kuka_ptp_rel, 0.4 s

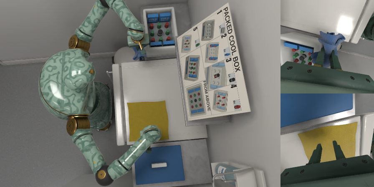R joints 146 55 -119 104 -104 108 -83, 525 -305 90, 0 0 -100, -100 -4 0, 35. L joints 148 41 -97 102 -105 125 -69, 494 187 212, 9 1 -100, -100 -3 -9, 18. Torso joints 156. Base. Camera 470 -306 1277, 1 21 -98, 100 -5 0

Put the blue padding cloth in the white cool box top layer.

L: PTP_REL {A1 3.78, A2 5.21, A3 -5.65, A4 -5.63, A5 -3.32, A6 2.34, A7 -13.33}
L: GRIP(9.0)
